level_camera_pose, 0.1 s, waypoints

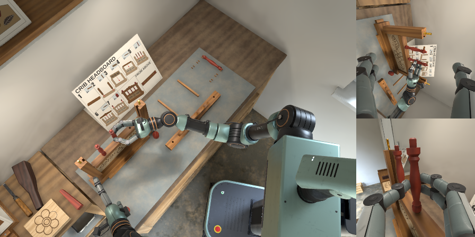R -263 1157 372, -95 0 -32, -32 0 95, 13, tips 0 -16 145, 12 14 146, -12 14 146. L -244 1014 114, -45 57 68, -32 -82 48, 126, tips 0 75 145, 12 -74 147, -12 -74 147. Base. Camera 1415, 0 93 36, 100 0 0
R434789343405500468468500595013t500500500i500500500m500500500 L439753278455557568468418548126t500500500i500500500m500500500 B500500500

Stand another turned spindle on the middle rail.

R434791343405500468468500595000t500510496i500492497m500491497 L439753279455558568468418548126
